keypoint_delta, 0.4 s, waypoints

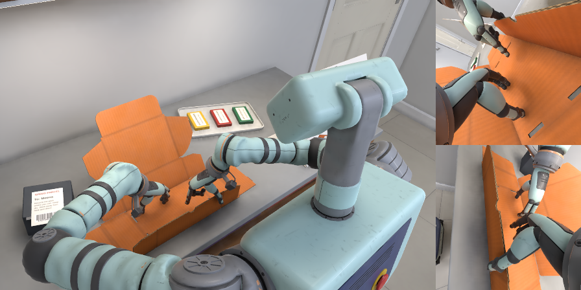R 47 822 742, 24 97 -2, -97 24 10, 59, tips 13 -8 103, 12 89 104, 6 37 62. L -97 854 741, -10 99 12, -77 0 -63, 57, tips 13 -5 105, 16 -74 105, 3 -75 105. Base. Camera 1669, 7 63 77, 99 -10 0

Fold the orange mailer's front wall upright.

R471521499548460495572495493t500503500i500500500m500500500 L499509501494497492501501498t500501500i501500501m500500500 B500500500
